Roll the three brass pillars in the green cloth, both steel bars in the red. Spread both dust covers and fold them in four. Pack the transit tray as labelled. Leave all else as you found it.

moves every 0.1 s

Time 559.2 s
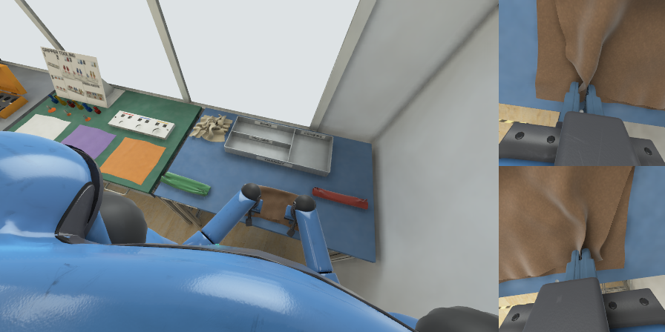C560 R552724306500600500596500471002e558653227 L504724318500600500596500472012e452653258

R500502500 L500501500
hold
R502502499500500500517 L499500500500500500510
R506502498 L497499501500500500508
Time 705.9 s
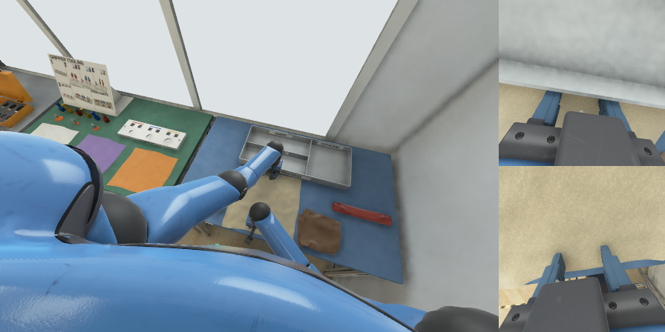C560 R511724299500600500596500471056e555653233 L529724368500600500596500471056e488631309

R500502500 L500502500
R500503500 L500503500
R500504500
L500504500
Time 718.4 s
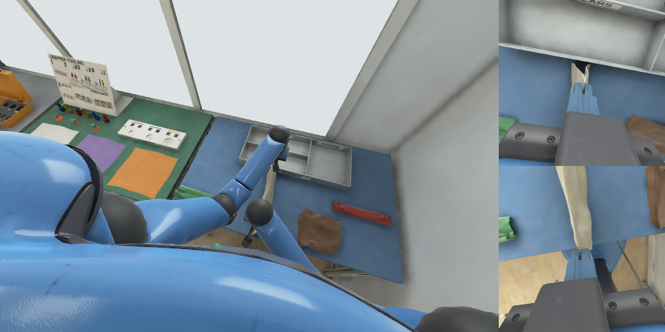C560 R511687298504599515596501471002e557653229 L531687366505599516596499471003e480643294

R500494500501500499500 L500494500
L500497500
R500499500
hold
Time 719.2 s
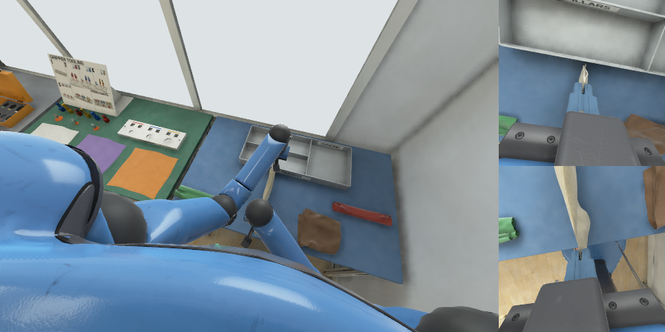C560 R511685297505599516596500471002e557653230 L532685366505598517596500471003e480643294

hold
hold
hold
hold
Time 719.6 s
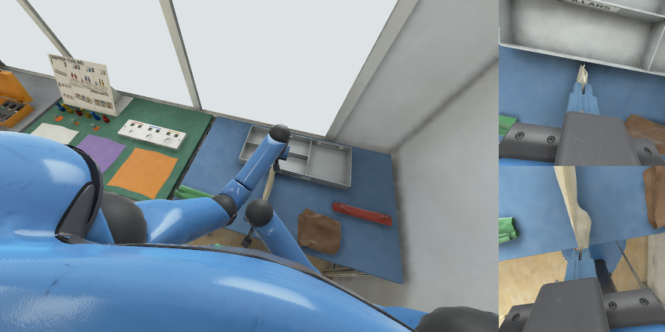C560 R511686297505599516596500471002e557653230 L532685366505598517596500471003e480643294

hold
hold
hold
hold
R503500499 L503500499
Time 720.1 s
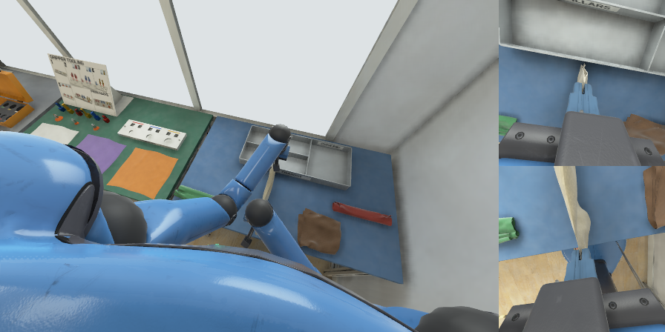C560 R512686297505599516596500471002e557653230 L532686366505598517596500471003e480643294

R507500498 L507500498
R513499496 L514499496
R518499494 L519499494
R523499492 L524499493
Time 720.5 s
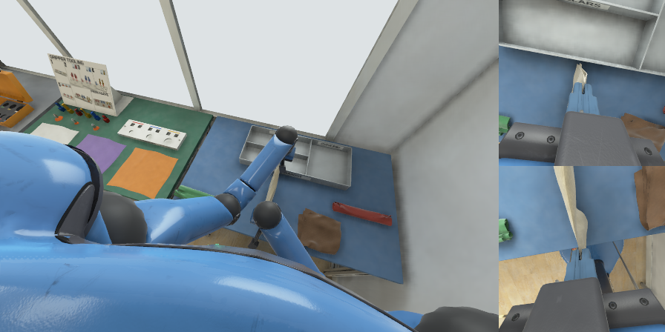C560 R518685295505599516596500471002e560653226 L538686364505598517596500471003e483642294

R527500492 L527499492
R528500492 L528499491
R527499491 L527499491
R525500491 L526499492500500499500
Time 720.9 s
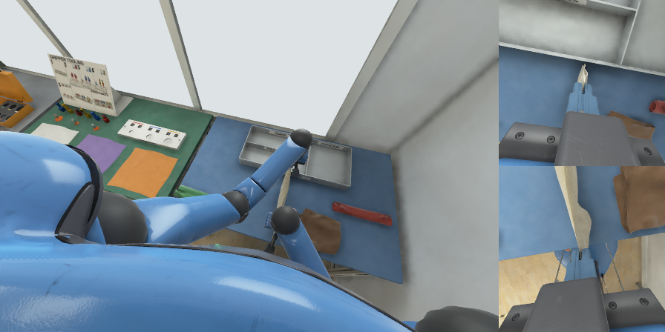C560 R530685292504599516596500471002e564652217 L550685360505598517596500471003e490639295

R524501492500500499500 L525500492
R523502493500500498500 L523502493500500498500
R521504494500500498500 L521504493499500498500
R519505494499500498500 L520505494499500498500
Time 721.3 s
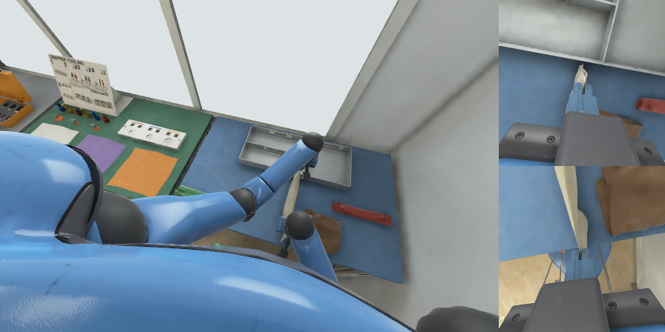C559 R540687289506599516596499471002e566651209 L561687357507598516596498471003e495636296

R517506495499500497500 L518505495499500497500
R513506496499500497500 L512506497499500497500
R507507498498500497500 L506506498499500497500
R498508500498500497500 L498507500498500497500
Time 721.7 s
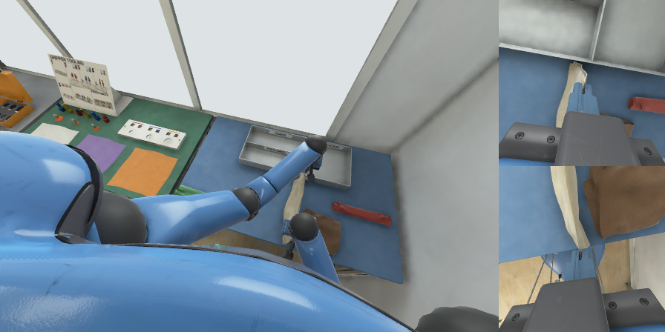C559 R544690288510599513596494471002e565650207 L565689356511598514596493471003e497634296

R492508502498500497500 L492509502497501497500
R488508504497500497500 L488509504497501497500
R486509504496500497500 L486509504497500497500
R486509504497501497500 L486510504497500497500
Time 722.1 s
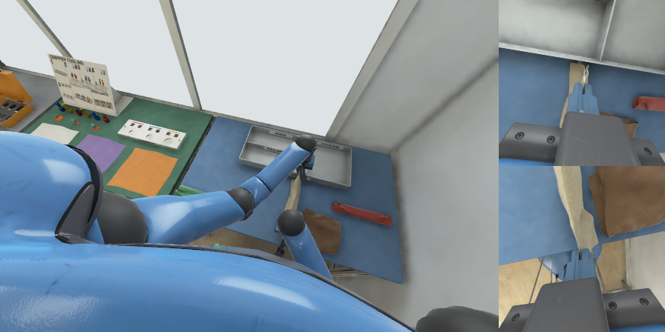C560 R539694289515598509595488471002e565652212 L560694357515598510595488471003e493636297

R487510504497501498500 L487510504497500498500
R487510504497500499500 L487510504497500498500
R487511504497500499500 L488511503
R488511503498500499500 L487512504498500499500
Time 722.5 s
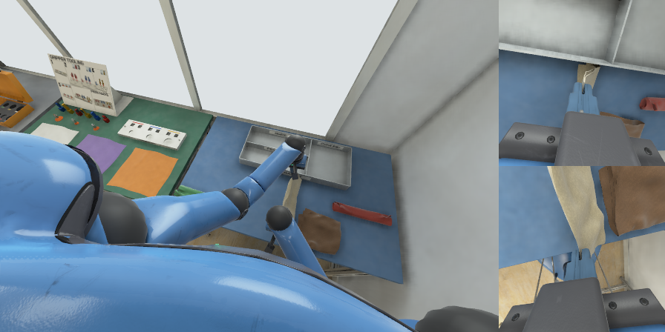C560 R534699291518598505594484471002e563653219 L554699359518598506595484472003e489638297

R487511503498500499500 L487511504497501499500
R487511504498500499500 L487511504497501499500
R487511504498501500500 L488511504498500499500
R488511503497501500500 L488511503498500499500
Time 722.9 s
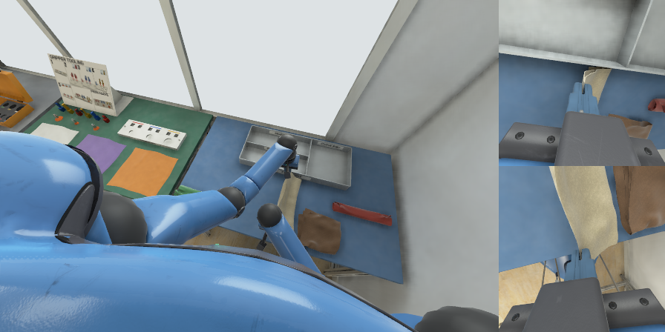C560 R528704292519598501594482471002e560653224 L549704361520598502594482472003e487638299

R488511504497500499500 L488511503498500499500
R488511504498500499500 L487511504498500499500
R488511503498500499500 L487512504498501499500
R488511503 L488512503498501499500
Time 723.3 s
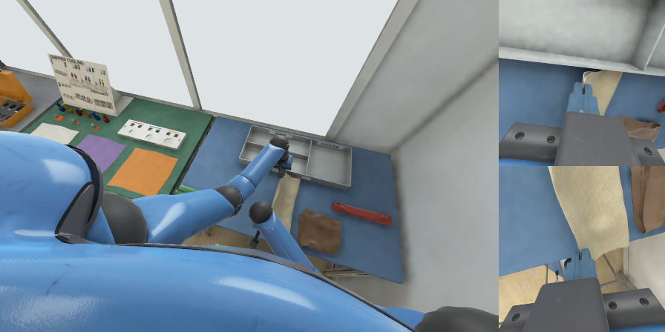C560 R523709294521598498594479472002e557653229 L543709363521598498594479471003e484639300

R488511504498500500500 L489511503498500499500
R489510503 L490510503
R489510503499501499500 L489510503499500500500
R489511503499501499500 L489511503499500499500
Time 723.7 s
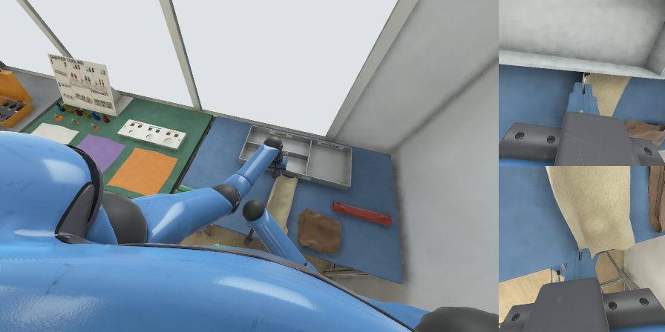C560 R518714296522597495593478471002e554653234 L539714364522598496593478472003e482639301

R490510503 L490511503499500499500
R490510503499500500500 L490510503498500499500
R490510503499500499500 L490510503
R491510503499500499500 L490510503
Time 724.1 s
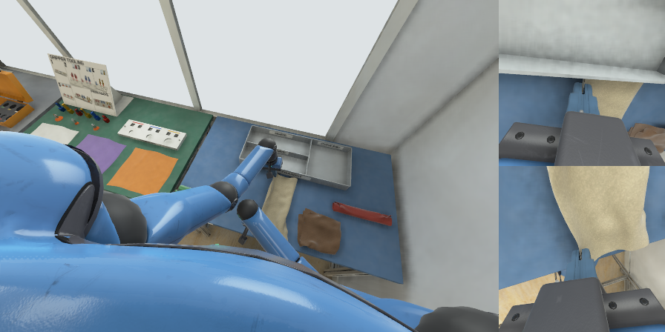C560 R513719297523597494593476472002e550653238 L534719365523597494593476472003e481638303

R491509502499500500500 L491508503500501500500
R492507502 L493507502
R493506502 L494506502499500500500
R494506501 L494506502
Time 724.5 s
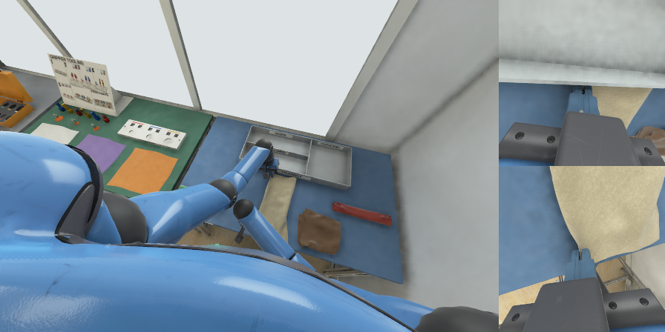C560 R510722298523597493593476472002e547652241 L531722366523597493593476472003e480637305

R495505501 L495505502
R497502501 L497503500
L498501500
R500500500
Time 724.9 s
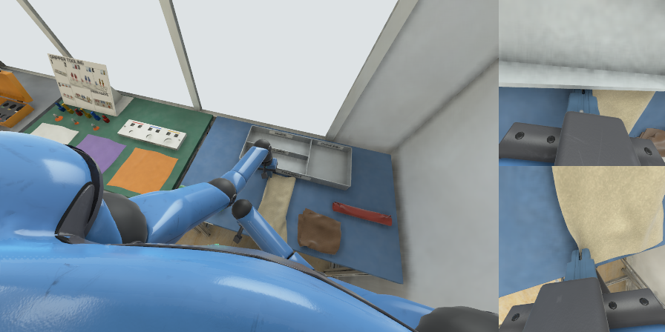C560 R509723298523597493593476472002e546652242 L530723367523597493593476472003e480637306

hold
hold
R499499500 L499500500
R498499501500500501510 L498500500501500501510
R497499501500500501509 L497499500501500501509
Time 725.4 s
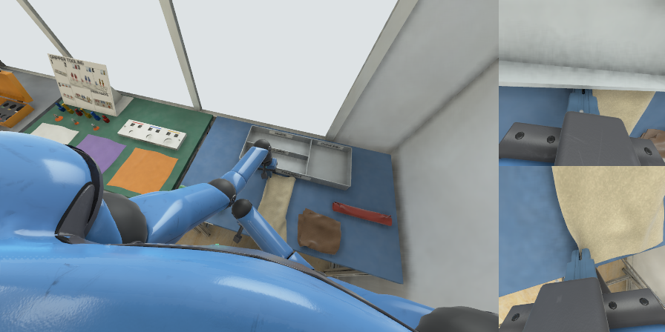C560 R508723298522597493593477472002e546652242 L529723367522597494593477472003e479637305

R496498501501500502519 L496498501500500502519
R495498501501500502500 L496498502501500503500
R496498501501500502527 L496498502501500503528
R495498501501500503500 L495498501501500502500
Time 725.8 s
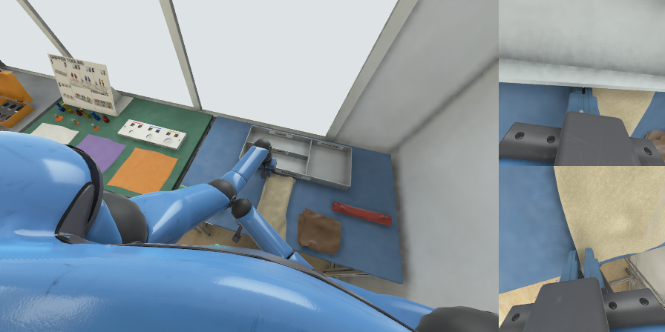C560 R506722299519598494594481471013e546652242 L527722368519598495594481472003e479638305

R495498501501500503529 L495497502501500502537
R496498502500500502500 L495498501500500503500
R496498501500500502500 L496498501
R496499501501500502500 L497499501501500502500
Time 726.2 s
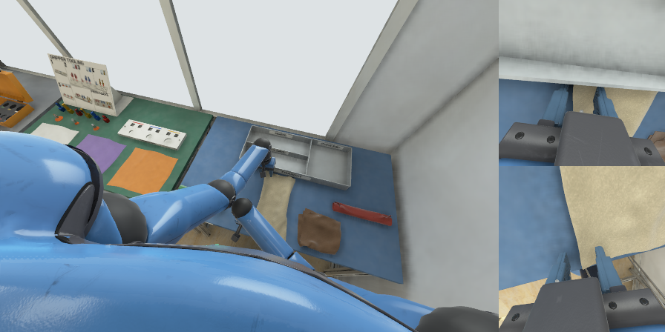C560 R505721299515599495594484471040e547652242 L525722368516599495594484472040e479638305

R496499501501500502500 L496499501501500502500
R494498501501500503500 L494498501501500503500
R492498502501500505500 L492498502501500504500
R490498503501500505500 L490498503502500505500
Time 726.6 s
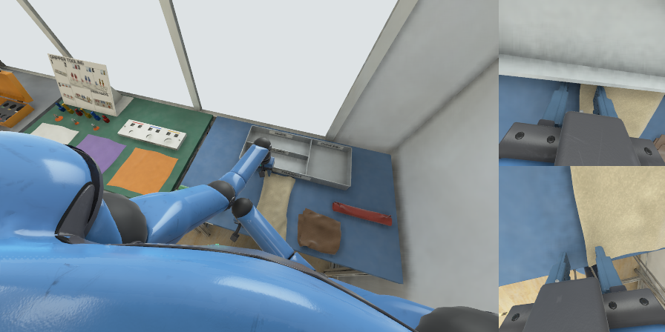C559 R502721300510599496595490471040e547652241 L522721369511599497595489471040e479638304

R489497504502500506500 L489497504502500506500
R489496504502500506500 L489497503502500506500
R490496503502500505500 L490496502502500506500
R493495502502500505500 L493495501501500505500
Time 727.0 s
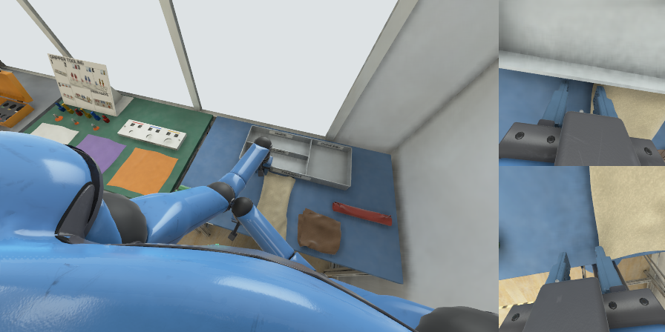C560 R497719302501600500596499471040e547652241 L518719370502600500596498471040e479639303

R497494500501500504500 L497493501501500504500
R500492500 L499490500501500503500
R500500500 L500500500500500500500
hold
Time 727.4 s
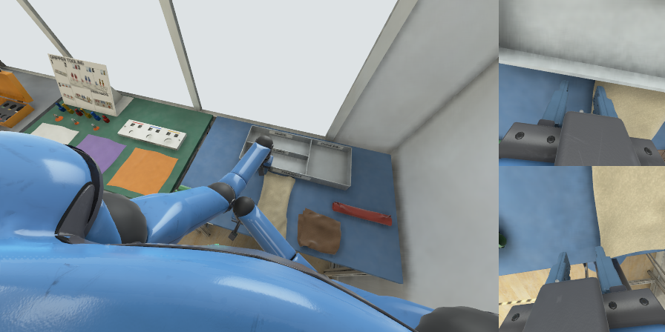C559 R496718302499600500596501471040e548652241 L517718371499600501596501471040e479639303

hold
hold
hold
hold
R501498499501500502500
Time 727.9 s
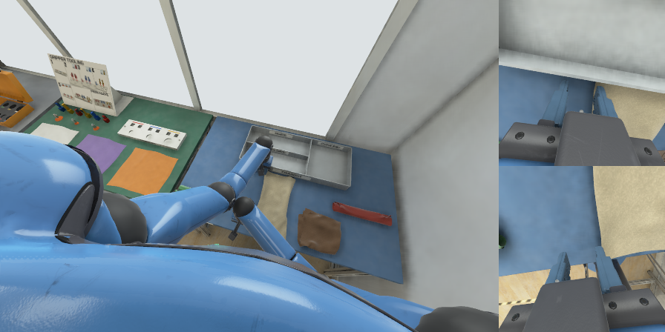C560 R496718302499600500596501471040e548652240 L517718371500600501596500471040e479639303

R502497499501500504500
R504495500502500506500
R506493501503499508506 L500499499500501500500
R511492500503496508500 L500497499500503500500
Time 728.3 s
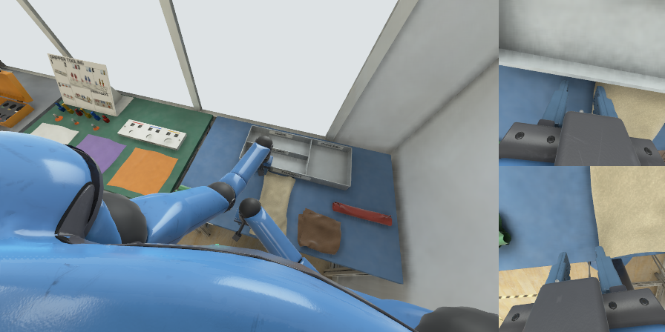C560 R498716302490599503595510472040e552653236 L517718370500600501596500471040e479639303

R516492500503493507500 L500496498500504500505
R523494500502489502500 L500495496500506500500
R528495500501486498505 L500494496500508500500
R530496501501485496500 L499493497500509500500
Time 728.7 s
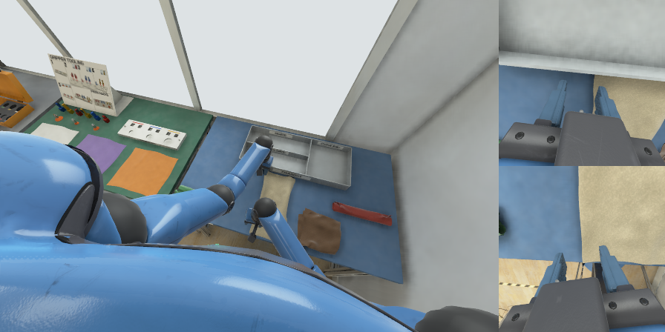C559 R508713302485599504598516488052e556653231 L517716369500600501592500462045e478640301

R530496502501484494500 L499493496500510500505
R529497502501484494500 L499493494500511500500
R527497503500485495505 L500494492499512500500
R524498505500485496500 L501495490499513500500
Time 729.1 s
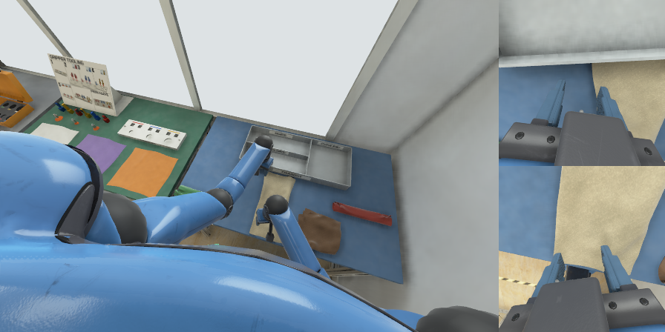C560 R521712303492600502599508512057e558653229 L517713367500600500585500447050e477642299

R520498507501484497500 L501497488500514500506
R517499508501484497500 L501498486500516500500
R515500509500485497504 L500499484500517500500
R514500509500485498500 L500499484500517500500
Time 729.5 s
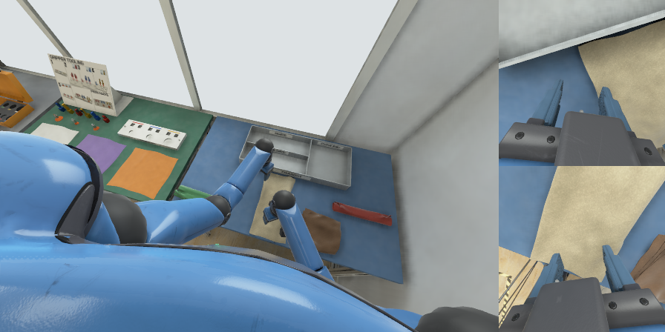C560 R529711307495600501594504535061e557653230 L517712361500600500570500428056e475645293

R514499509500485498500 L501499484500517500505
R514499510500485498500 L502499484500517500500
R514500510500485498503 L501499483500517500500
R514500509500485498500 L501499484500517500500
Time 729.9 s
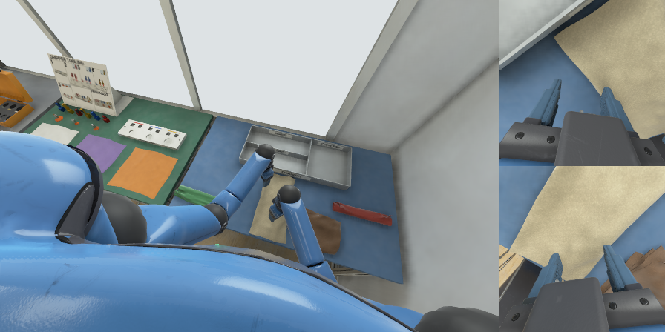C560 R535711311497600500583502556064e556653233 L518712354500600500549500413061e473647287

R514500509501485498500 L501499484500517500505
R513500510501485498500 L501499484500517500500
R512500510500486499506 L501500484500516500504
R510500509500486499500 L501501484500516500500
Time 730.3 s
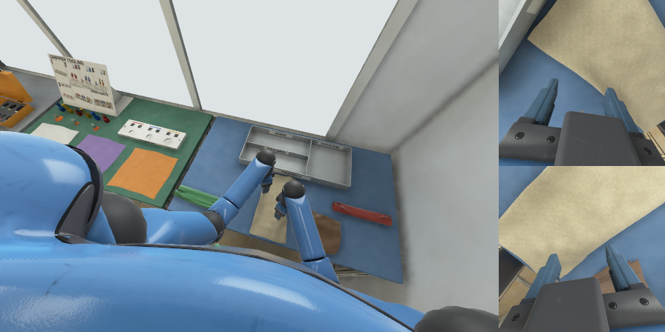C559 R541711315499600500568500573070e556653237 L518711347500600500525500403070e470649282

R508500510500486499500 L501500485500517500500
R506501510500486500500 L500501485500517500500
R506501510500486500500 L500501485500517500500
R505501510500486500500 L501501484500517501500
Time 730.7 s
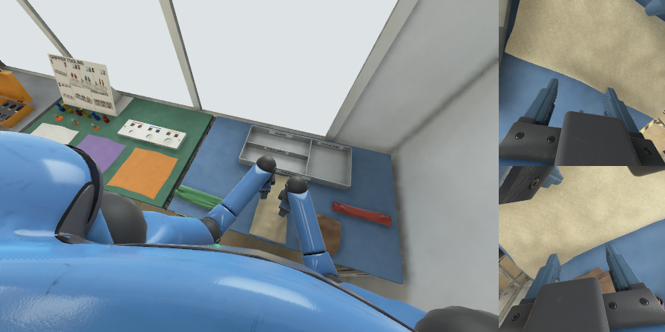C560 R544712320500600500551500586070e556653241 L518712340500600501499501400070e468651277

R505501510500486500500 L501501485500517500500
R505501509500487500500 L501502487499515500500
R504500508501490499500 L501501489500512500500
R502500505501493499500 L500500492500509500500
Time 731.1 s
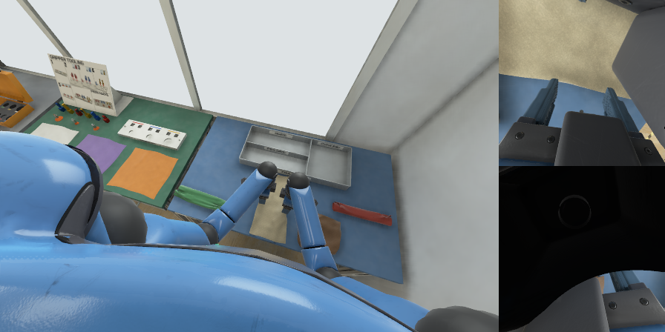C560 R546712324500600500533500594070e555652244 L519712334500600500476500403070e466652274

R501500503500495500500 L500501495500505500500
L500500498500502500500
hold
R500500500
